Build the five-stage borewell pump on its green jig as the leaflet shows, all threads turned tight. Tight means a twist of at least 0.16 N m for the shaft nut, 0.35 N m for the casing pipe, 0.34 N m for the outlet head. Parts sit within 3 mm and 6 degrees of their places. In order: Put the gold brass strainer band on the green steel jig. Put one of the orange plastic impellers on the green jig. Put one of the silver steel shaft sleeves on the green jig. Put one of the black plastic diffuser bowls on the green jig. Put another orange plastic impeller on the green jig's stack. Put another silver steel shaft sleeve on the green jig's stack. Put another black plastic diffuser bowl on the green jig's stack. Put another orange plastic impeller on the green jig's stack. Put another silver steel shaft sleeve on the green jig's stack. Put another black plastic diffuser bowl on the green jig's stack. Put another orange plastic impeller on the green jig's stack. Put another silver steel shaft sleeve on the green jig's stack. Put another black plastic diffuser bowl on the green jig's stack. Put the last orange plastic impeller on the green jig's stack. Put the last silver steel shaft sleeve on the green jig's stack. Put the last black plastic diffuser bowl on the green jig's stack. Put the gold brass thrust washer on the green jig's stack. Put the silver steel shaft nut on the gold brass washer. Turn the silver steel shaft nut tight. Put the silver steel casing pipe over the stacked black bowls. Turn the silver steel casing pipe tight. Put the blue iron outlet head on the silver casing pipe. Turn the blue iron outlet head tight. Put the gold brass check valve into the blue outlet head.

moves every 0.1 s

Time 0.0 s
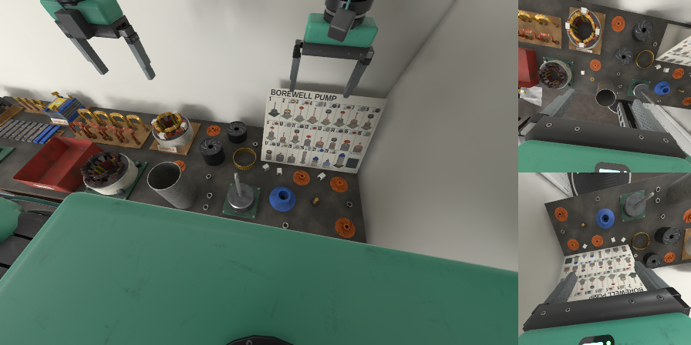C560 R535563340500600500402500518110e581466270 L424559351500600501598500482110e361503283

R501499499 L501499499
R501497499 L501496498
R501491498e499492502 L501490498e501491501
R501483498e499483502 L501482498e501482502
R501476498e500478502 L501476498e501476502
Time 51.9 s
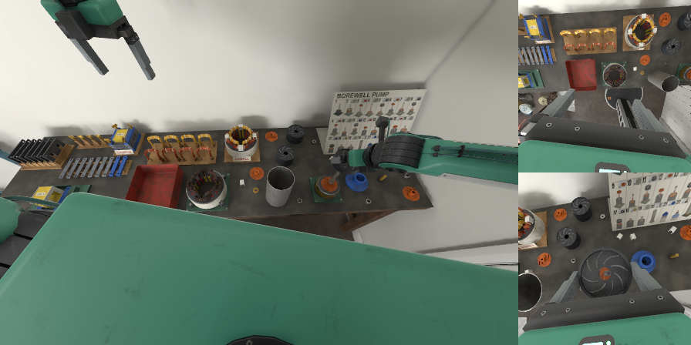C560 R579627337496586551600500508095e656550263 L424559351500600501598500482110e361503283

R499499500
hold
hold
hold
R500511498
R500524498
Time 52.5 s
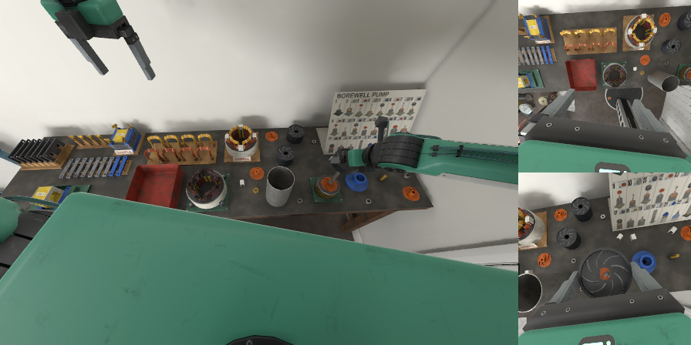C560 R579628338496586551600500508095e656550264 L424559351500600501598500482110e361503283

R500535498
R500539498
R500541498
R500539498
R500538498
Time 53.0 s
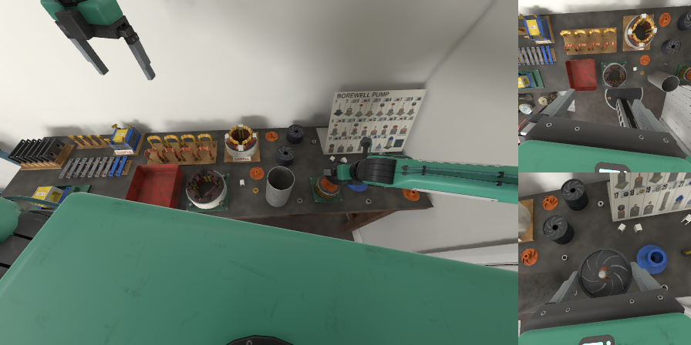C560 R578649337496586551600500508095e653561268 L424559351500600501598500482110e360503283

R500536498
R500531499
R500525499
R500520499
R500516499e496507506
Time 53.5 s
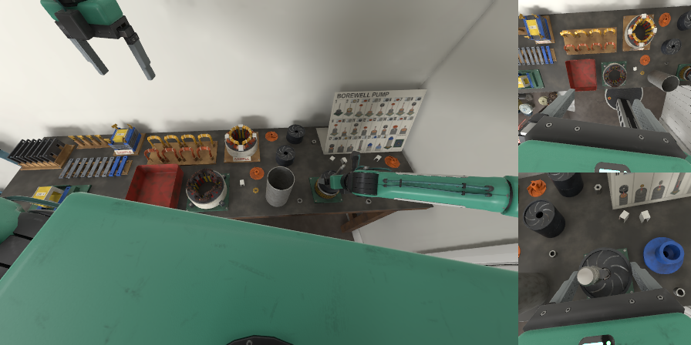C560 R579665337496586551600500508095e651570271 L424559351500600501598500482110e360503282

R500510499
R500506499
hold
hold
R501499499500500501511
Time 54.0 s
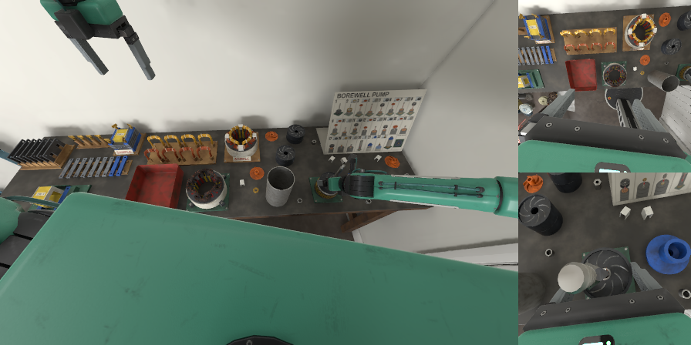C560 R578668337496586551600500508095e650572272 L424559351500600501598500482110e361503283

hold
R500499499500500500500
hold
R500497499
R500485499
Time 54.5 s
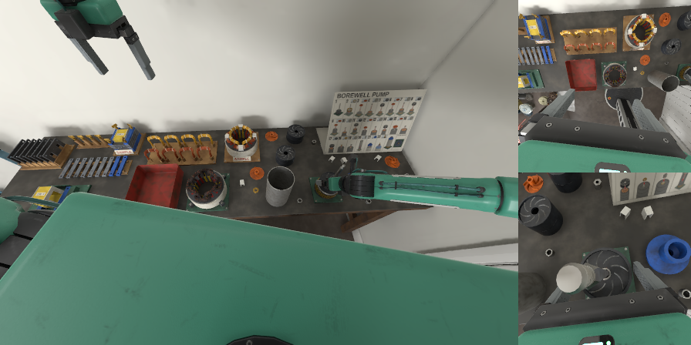C560 R578668337496586551600500508106e650571272 L424559351500600501598500482110e361503283

R500471499
R500456499500502500500
R500447499500505500500
R500444499500506500500
R501443500500506500500
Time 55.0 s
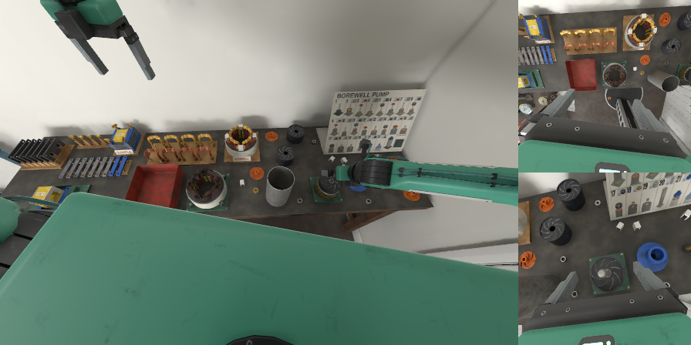C560 R578646337499586551600500503106e654560268 L424559351500600501598500482110e361503283

R506445502500506500500e505471491 Le501499502
R513450505500506500460
R528469511500506500460
R542490517500506500460
R549509520500506500468
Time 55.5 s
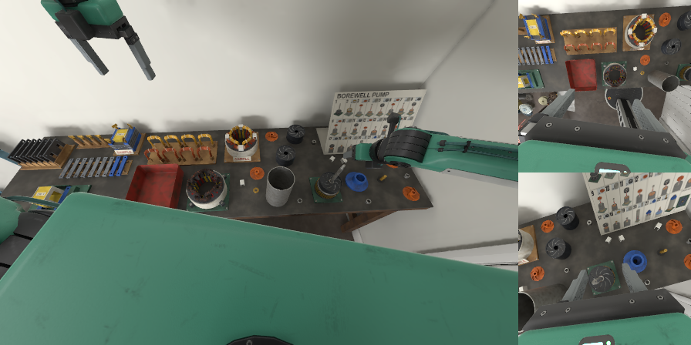C560 R589626342504586551600500492065e658551259 L424559351500600501598500482110e361504283

R549519520500506500500
R548524520500506500500
R547523519500506499500
R547524518500506499500e500504500
R547523518501506500500e499504503
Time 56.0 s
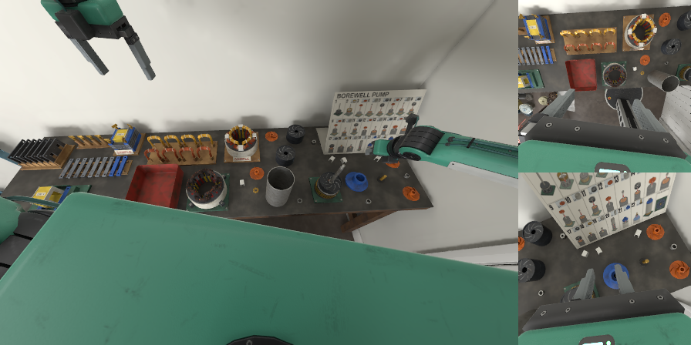C560 R615638353510586550598500481038e659554255 L424559351500600501598500482110e360504283

R547524519501506500500e498505506
R546523519500505499500
R547523519500506499500
R547523519501506500500
R547523519501506500500
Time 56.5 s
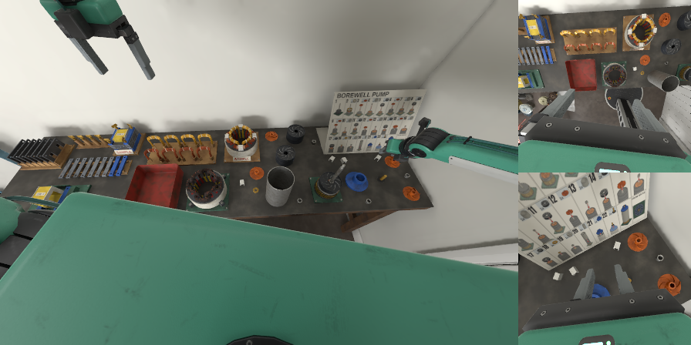C560 R640651363515586549596500471038e657557259 L424559351500600501598500482110e360504283

R546522519500506500500
R546523519500506499500
R545523518500506499500
R542526517500505500500e486517526
R535526515501505500500e484518527
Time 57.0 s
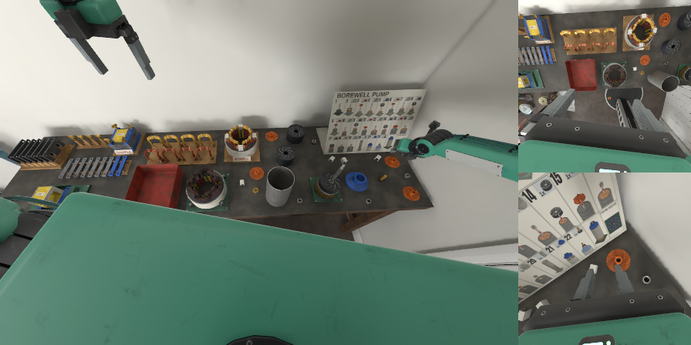C560 R662662372520586547592500461038e652564270 L424559351500600501598500482110e360504282

R524526510501504499500
R514523505500503499500
R506518502
R501509500
R499504499
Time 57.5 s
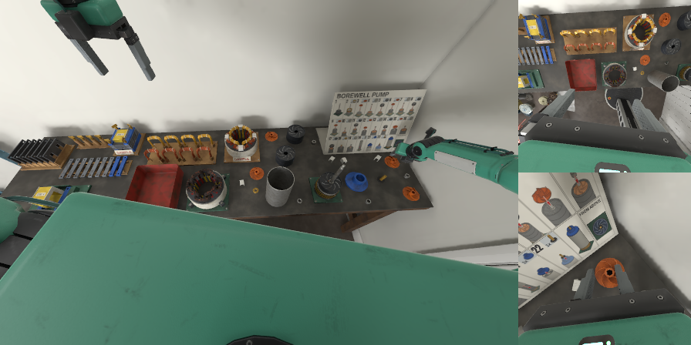C560 R672676376522586546590500457038e647573277 L424559351500600501598500482110e360504282

R499501499
hold
hold
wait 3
R499498498
hold
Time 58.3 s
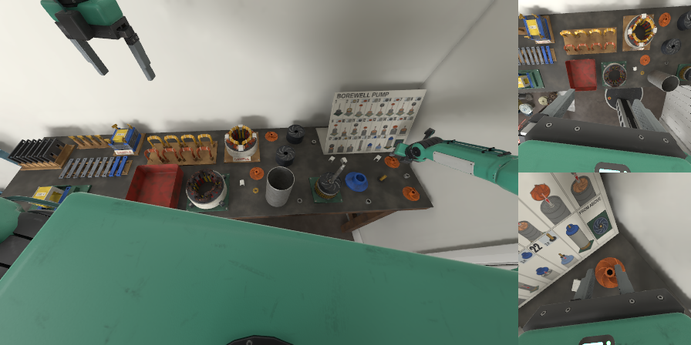C560 R672676376522586546590500457038e647573277 L424559351500600501598500482110e360504282

hold
hold
R503506499
R506514498
R506517498
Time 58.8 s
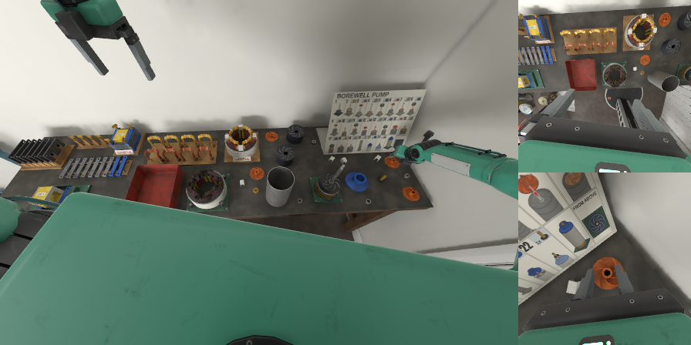C560 R674680376522586546590500457038e646575278 L424559351500600501598500482110e360504282

R503514499
R500510499
R500505499
R499501499
hold
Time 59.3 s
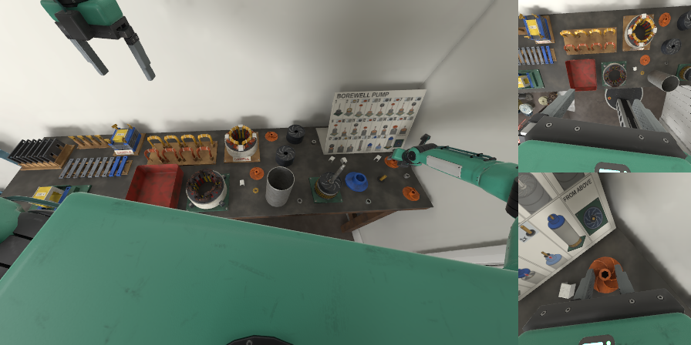C560 R674684376522586546590500457038e644580279 L424559351500600501598500482110e360504282

R499499499
R500498499500500500471
hold
hold
R499499499
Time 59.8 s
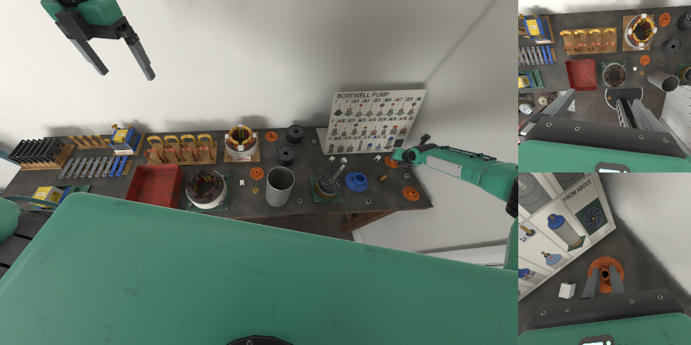C560 R674684376522586546590500457019e644580279 L424559351500600501598500482110e360504282

hold
hold
R495487497
R489474495
R479466490500497500500e516469486
R467466485500494500500e516468483
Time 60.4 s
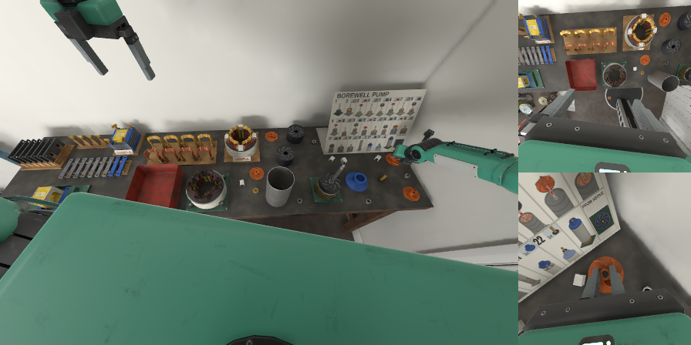C560 R668674374521586547591500459019e648571275 L424559351500600501598500482110e360503282

R460468482500493500500e515473480
R457471482500493501500
R456475481500493501500
R456474481500493501500
R455473481500492500500
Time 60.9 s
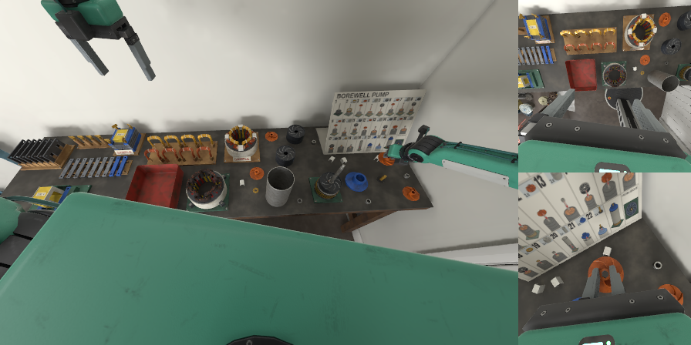C560 R645660364515586550596500471019e655561263 L424559351500600501598500482110e360504283

R455473482500492500500
R455474481500493501500
R456474482499493501500
R456473482499492500500
R456473482500492500500
